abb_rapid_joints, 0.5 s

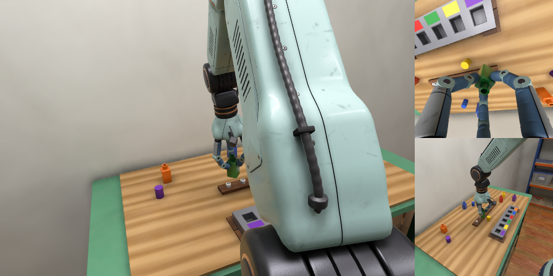R joints 13 27 103 -8 42 -51, 487 -141 997, 3 -12 -99, 72 69 -6, 26, tips 0 -18 145, 20 11 146, -21 11 146. Torso joints 316. Base. Camera -115 124 1376, 87 -28 -42, -33 -94 -6
MoveAbsJ [13.0,27.3,103.2,-8.1,42.2,-50.9], vmax, fine, tool0;
g_MoveTo 26.4;
Set_thumb [0.0,-17.8,144.9];
Set_index [19.6,10.9,145.7];
Set_middle [-20.5,11.0,145.9];
Set_torso [316.4];
Set_base [0.0,0.0,0.0];

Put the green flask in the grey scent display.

MoveAbsJ [25.8,23.6,112.2,-8.5,39.6,-34.3], vmax, fine, tool0;
g_MoveTo 11.7;
Set_thumb [0.0,-5.8,139.1];
Set_index [-1.2,2.8,135.2];
Set_middle [1.4,1.9,134.8];
Set_base [-0.1,-0.1,0.0];
